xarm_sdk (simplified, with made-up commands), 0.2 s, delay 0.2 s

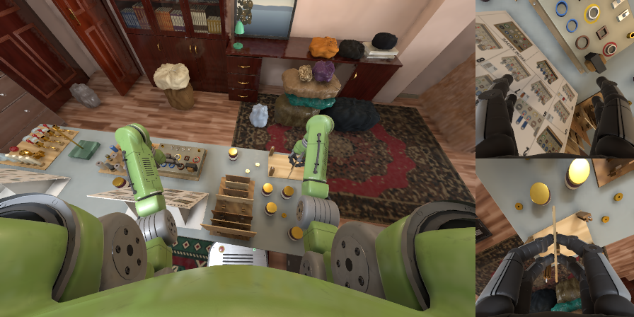R 503 -285 200, -1 1 -100, 53 85 1, 0, tips 18 -6 146, 18 8 146, -18 8 146, -18 -6 146. L 428 352 220, 0 0 -100, 67 -74 0, 126, tips 18 74 147, 18 -74 147, -18 -74 147, -18 74 147. Base. Camera 102 2 878, 52 1 -85, 2 -100 0
right.set_servo_cartesian([503.1, -284.9, 200.4, 179.6, -0.9, 148.1])
right.set_gripper_position(0)
right.move_thumb(18.4, -6.0, 145.8)
right.move_index(18.4, 7.6, 145.8)
right.move_middle(-18.4, 8.0, 145.9)
right.move_ring(-18.4, -5.6, 146.1)
left.set_servo_cartesian([428.4, 351.8, 219.5, -180.0, -0.2, 42.4])
left.set_gripper_position(850)
left.move_thumb(18.4, 74.0, 146.6)
left.move_index(18.4, -74.1, 146.5)
left.move_middle(-18.4, -74.1, 146.5)
left.move_ring(-18.4, 74.1, 146.5)
base.move(0.0, 0.0, 0.0)

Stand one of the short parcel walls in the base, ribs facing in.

right.set_servo_cartesian([562.0, -383.7, 200.3, 179.7, 0.1, 168.8])
right.move_thumb(18.4, 15.1, 133.5)
right.move_index(18.4, -23.6, 126.3)
right.move_middle(-18.4, -23.3, 126.5)
right.move_ring(-18.4, 25.4, 126.0)
left.set_servo_cartesian([428.5, 351.8, 219.5, -180.0, -0.2, 42.4])
base.move(-0.1, 0.0, 0.0)
